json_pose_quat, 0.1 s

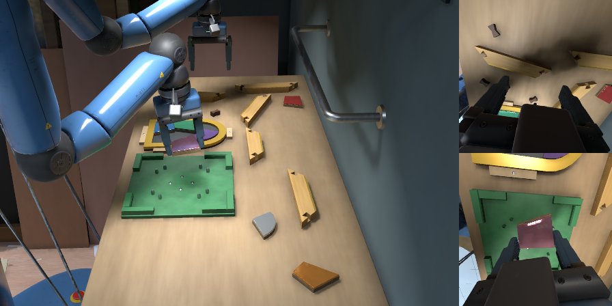R 389 -32 85, 10 2 -99, 99 -4 10, 63. L 567 351 111, 0 1 -100, 95 -30 0, 94. Base. Camera 168 -1032 668, 27 82 -51, 95 -32 -1
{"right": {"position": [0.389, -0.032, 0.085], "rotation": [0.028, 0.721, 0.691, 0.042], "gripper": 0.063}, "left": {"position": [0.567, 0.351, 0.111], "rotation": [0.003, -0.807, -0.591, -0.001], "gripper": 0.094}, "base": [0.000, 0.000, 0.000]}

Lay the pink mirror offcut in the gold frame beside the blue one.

{"right": {"position": [0.384, 0.026, 0.085], "rotation": [0.019, 0.733, 0.679, 0.031], "gripper": 0.056}}
